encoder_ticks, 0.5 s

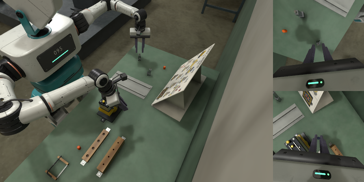R joints 106 21 -102 98 -87 64 32, 499 12 147, 25 25 -94, 71 -70 0, 12. L joints 116 101 -111 116 -92 96 -41, 310 485 94, 0 0 -100, -85 -53 0, 31. Torso joints 373. Base. Camera 781 -351 882, -31 52 -80, 86 52 1
3258,2286,884,3163,1062,2778,2417,12,3367,3193,780,3371,996,3137,1577,31,373,0,0,2048

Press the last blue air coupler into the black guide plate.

3333,2280,913,3327,1078,2803,2589,6,3367,3192,780,3371,996,3138,1578,31,373,0,0,2048
